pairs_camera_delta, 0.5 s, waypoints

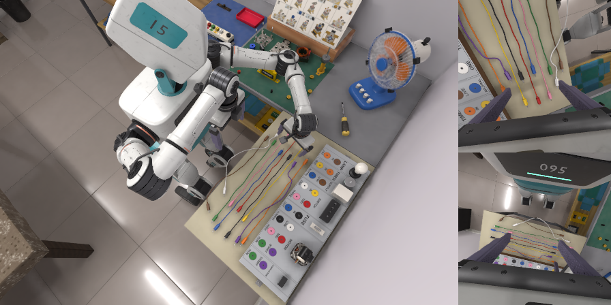R 2 -75 854, 6 40 91, 54 -78 31, 128. L 279 -43 1108, 2 24 97, -64 -74 20, 128. Base. Camera 1096, -6 -40 -91

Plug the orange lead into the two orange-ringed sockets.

R: position x=+0 y=+0 z=+0 rotation rx=+0.1 ry=+0.0 rz=+0.0 | L: position x=+36 y=+19 z=-48 rotation rx=+2.4 ry=+15.1 rz=-14.7
